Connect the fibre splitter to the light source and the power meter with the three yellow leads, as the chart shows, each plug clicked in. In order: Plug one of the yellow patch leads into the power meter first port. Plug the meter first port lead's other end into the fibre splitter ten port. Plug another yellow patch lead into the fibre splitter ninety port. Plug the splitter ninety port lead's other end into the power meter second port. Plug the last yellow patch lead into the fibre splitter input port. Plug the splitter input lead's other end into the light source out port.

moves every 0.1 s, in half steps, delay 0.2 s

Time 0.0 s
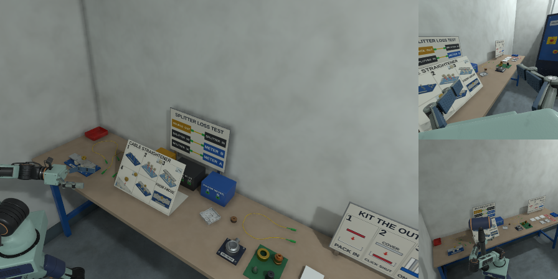C532 R381719500600507502504478403138e246684448

hold
B501499500
B502498502
B504495504
B507492506
B509490507
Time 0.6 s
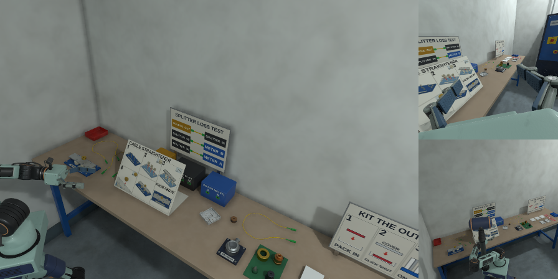C532 R382719499600506503504478403138e247684447

B511488509
B513485511
B515483512
B518481514
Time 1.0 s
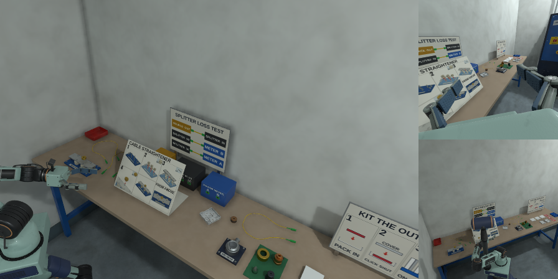C532 R386719498600506506507478403138e253684441

B520479515
B521476517
B523475518
B525473520
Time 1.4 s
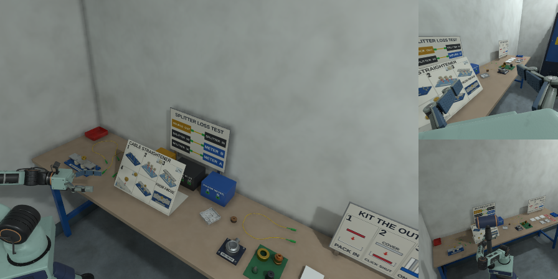C532 R394719494599506510511478403138e263684432

B526471521
B528469522
B529468523
B531467525
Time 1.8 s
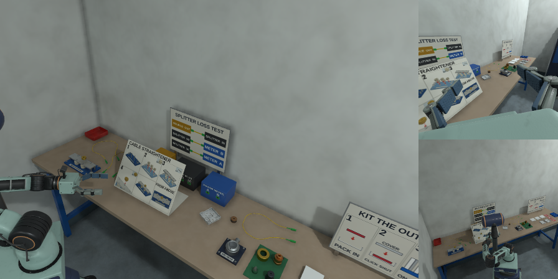C532 R404719491598506516517478404138e278684420

B532466526
B533465527
B534463527
B535462527
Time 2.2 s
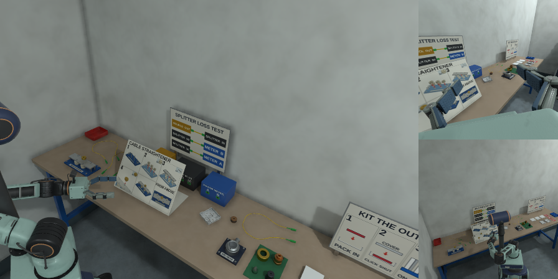C532 R418719488597506524525478406138e297684407

B535462528
B536462529
B536461529
B536461528
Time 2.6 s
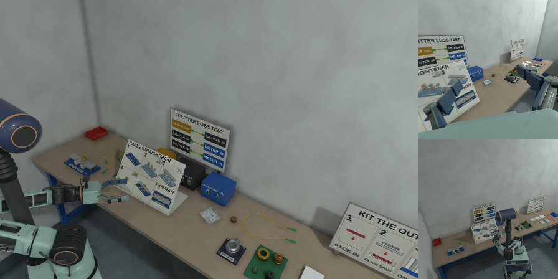C532 R433719485594506532533478408138e319684395

B536461528
B537461529
B536461529
B535462528
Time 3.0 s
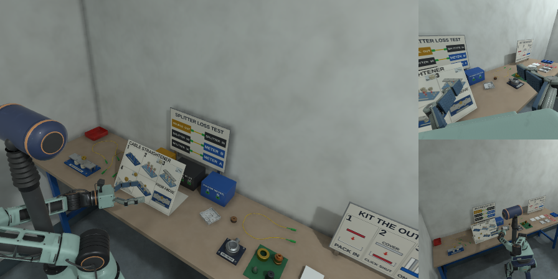C532 R448719484591506540541478411138e343684384

B535463528
B535463527
B534464527
B532464526
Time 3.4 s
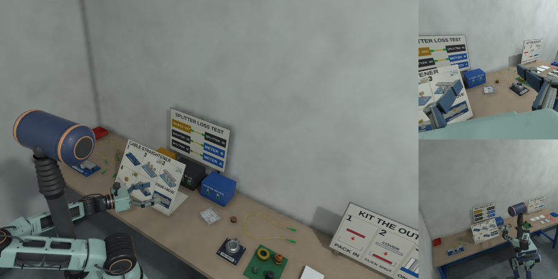C532 R463719484587506548548478415138e367684375

B532465525
B530467524
B529469524
B527470522
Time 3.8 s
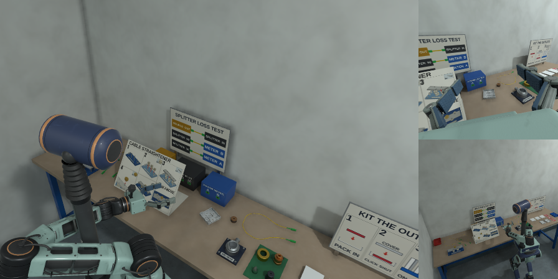C532 R477719485583507555555478419138e390684369

B526472520
B525473519
B523475518
B521477517
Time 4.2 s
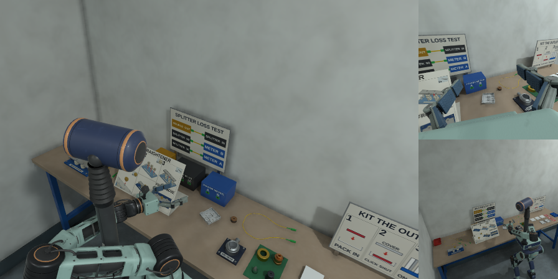C532 R489719487580507560560478423138e409684366

B518480515
B516482514
B515484512
B513486510
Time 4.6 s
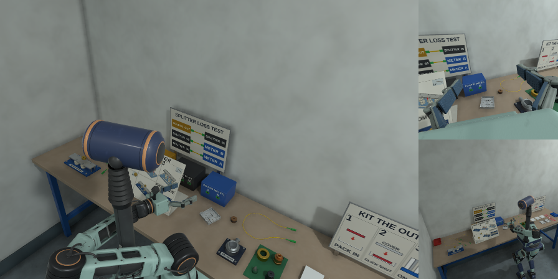C532 R496719488577507564563478426138e422684364

B511488508
B508490507
B506493505
B504496503
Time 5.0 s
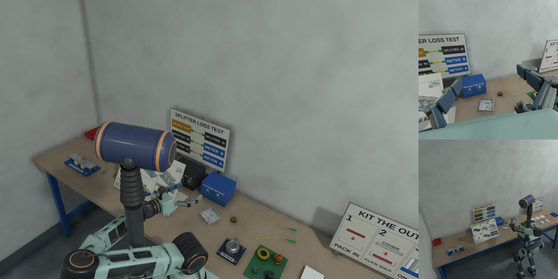C532 R501719490575507566565478428138e431684363

hold
hold
hold
R482492499504498499460
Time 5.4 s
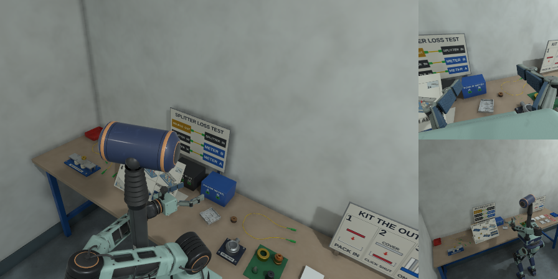C532 R502719490575506566566478428138e432684363

R457480500508494498460
R420464497514490497460
R388450491520486498460
R365444477523482502460e542498445
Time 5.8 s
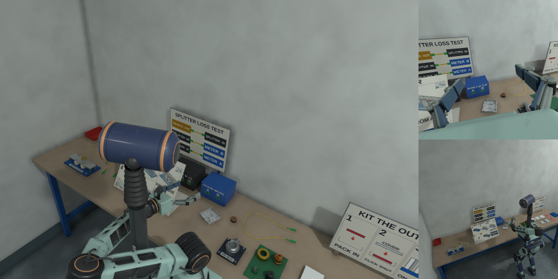C532 R493714490572502569568481430121e435684358

R355442465523480504460e547490448
R354442453524478508471
R356442440523478512500
R361442425521476516500
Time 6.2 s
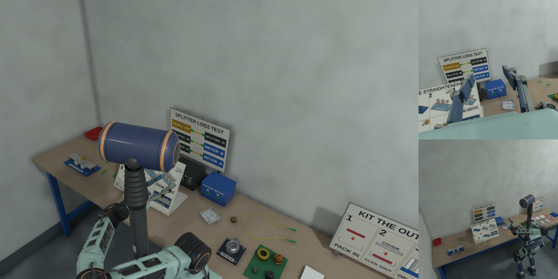C532 R462702483561492579579495438065e445683347

R368444416518474519500
R376440406516472521500e558506452
R385440398515470524500e557504458
R393436390511470526500e560498464
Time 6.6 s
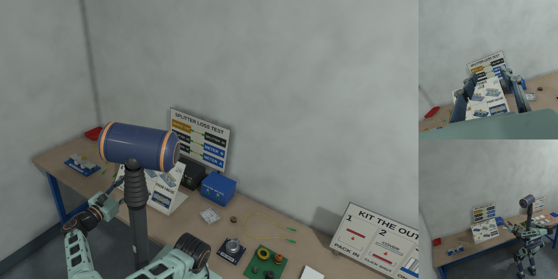C532 R434690464546489588588515455064e457683337

R402430384508468529500e561492470
R418426381506468531500
R427418376504466532500
R440412377503466534500
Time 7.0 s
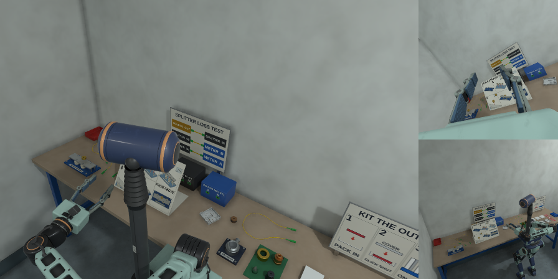C532 R413675439527492596590536478064e471681330

R453406381501464536500
R465396382499462537500
R480388388499464537500
R493380400497464539500
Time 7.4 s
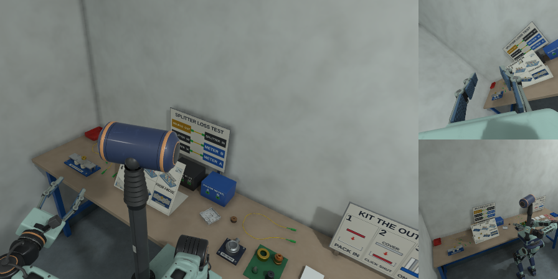C532 R402655412501496600580560501064e486675328

R503372410497464539500
R517362421498464541500e554476506
R528356434498466541500e549478509
R538354452498468541500
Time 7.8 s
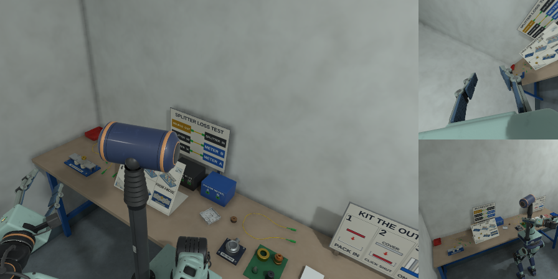C532 R403627392476496597557581517064e499668329

R549352470498472543500
R559350487500474543500
R565350500502476542500
R573354519502482542500
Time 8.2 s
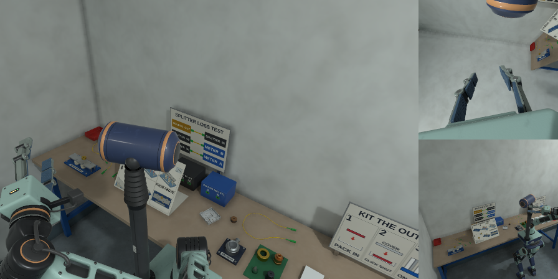C532 R413595384457488589524594524064e509660335

R580358534504486540500
R585366549506488540500
R593374560506492540500
R598382573505496538500
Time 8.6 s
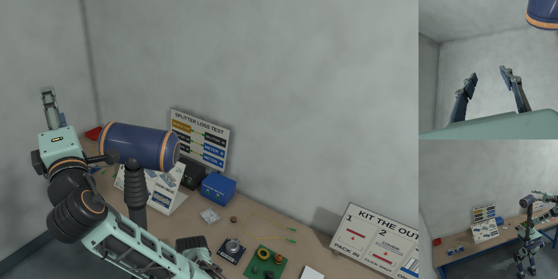C532 R430565391452474584492596526064e516653342

R597392581506500533500
R603402590506504533500
R606410598508506531500
R607424602508508529500
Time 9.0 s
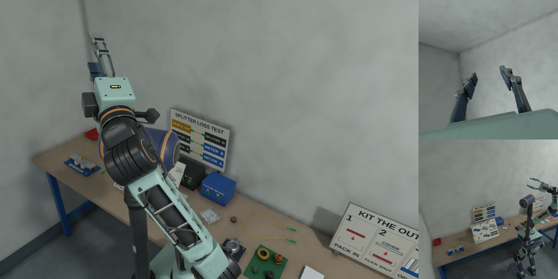C532 R452541408459460582468590528064e520647349

R612434607507512527500
R615446610507516523500
R615458612508518521500
R618472616507522517500
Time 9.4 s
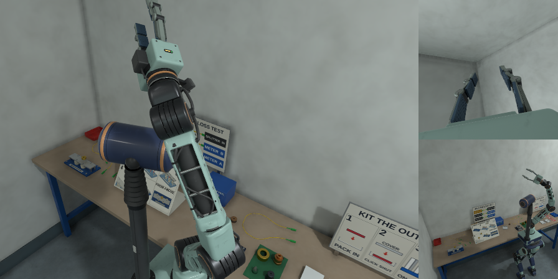C532 R476526431473450582453582534064e522642356

R620484615505524515500
R615494608502522512500
R604504598502522508500
R587510579501520506500
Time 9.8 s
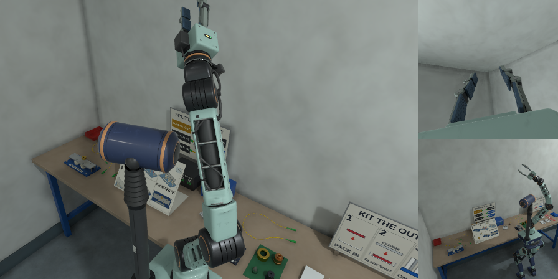C532 R501522455491445583451575544064e522639361

R566512559501516504500
R544512538500512502500
R527508523500508500500
R510504510
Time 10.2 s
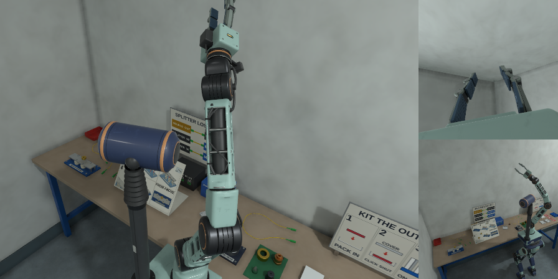C532 R516524469502445583454574550064e520637364

hold
hold
hold
R517504513498504500500
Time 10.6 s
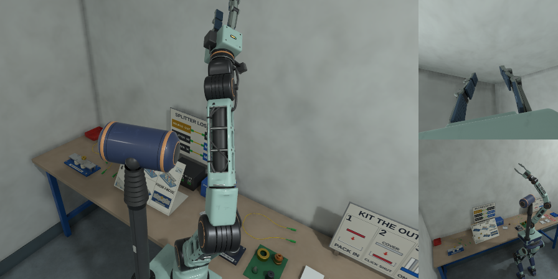C532 R517524470503445583455574550064e520637364

R536512530498508500500
R566526557498514500500
R590542576496520499500
R608558587491524496500
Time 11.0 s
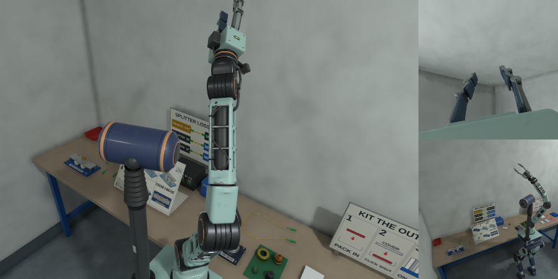C532 R525527477508446584458574552064e520636366

R616570586489526494500
R617584579487526494500
R614594574482526493500
R610604564480524494500
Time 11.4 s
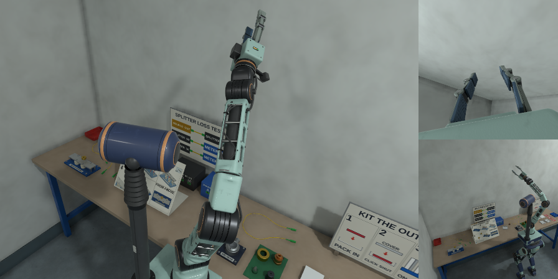C532 R549543495521452585471580552064e519633371

R611612556477524494500
R606618545474524493500
R601624538472524493500
R599632530471524495500
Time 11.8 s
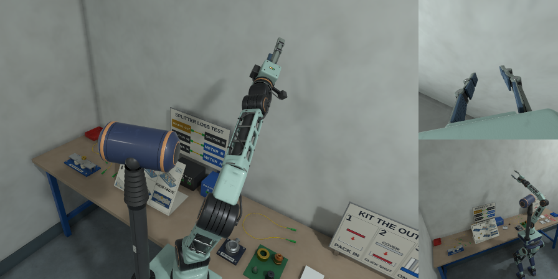C532 R573567508534465587484589542064e520632375

R594634521469522496500
R589638509467522496500
R588640501465522497500
R582644494463524497500
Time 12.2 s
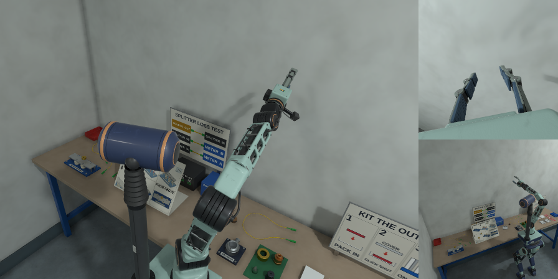C532 R594596513547483586494597523064e517630379

R579646487461524497500
R571646478459522500500
R568644471459522500500
R561632468461522499500
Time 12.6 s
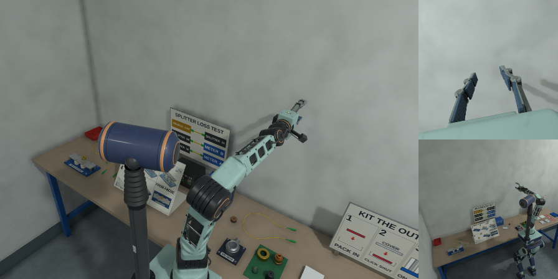C532 R611628510561505579498600495064e513628387

R551622470463520499500
R540596474469516500500
R530574476476512501500
R521558480482510499500e489498537
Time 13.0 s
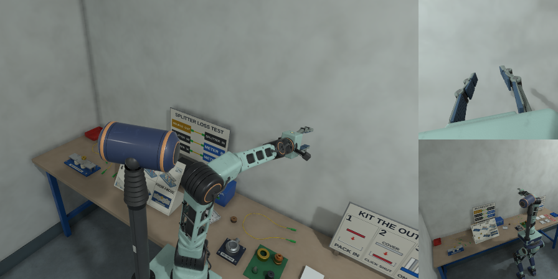C532 R623654504571523566497595469064e508625399

R515546485486508501500e489498537
R517546484486508501500e494498532
R515542485486506501500e499500525
R511532486488506500500e499500518
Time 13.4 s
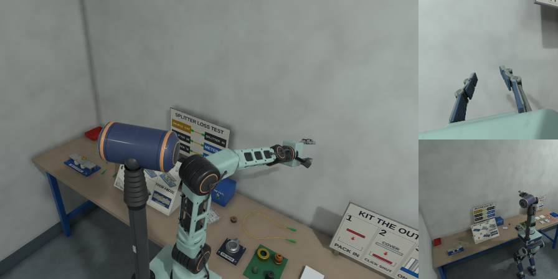C532 R627665500575531558495591458064e507625406

R510528490490506500500e503500514
R510530490490504500500e506500511
R512532488489504498500
R515540483485506499500
